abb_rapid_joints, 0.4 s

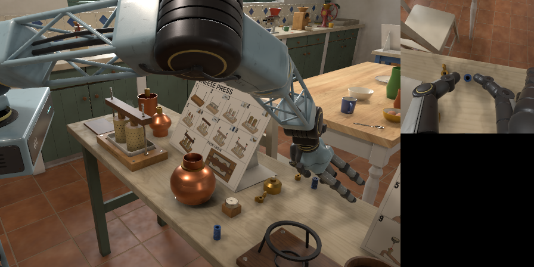R joints 39 76 53 87 100 -22 -76, 925 -3 47, 47 29 -83, 51 -86 -1, 29, tips 0 -28 176, 30 125 157, 0 24 178, -30 124 157. Torso joints 584. Camera 336 -713 580, 26 87 -42, 96 -28 0
MoveAbsJ [39.1,75.8,52.7,87.4,100.2,-21.7,-75.5], vmax, fine, tool0;
g_MoveTo 28.9;
Set_thumb [0.0,-28.1,176.0];
Set_index [30.3,124.6,156.8];
Set_middle [0.0,24.2,178.3];
Set_ring [-30.3,124.4,157.0];
Set_torso [584.0];

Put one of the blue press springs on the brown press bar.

MoveAbsJ [38.5,76.3,51.4,87.1,98.4,-20.2,-73.9], vmax, fine, tool0;
g_MoveTo 11.8;
Set_thumb [0.0,-19.5,176.1];
Set_index [30.3,123.9,156.7];
Set_middle [0.0,14.7,178.3];
Set_ring [-30.3,125.2,157.3];
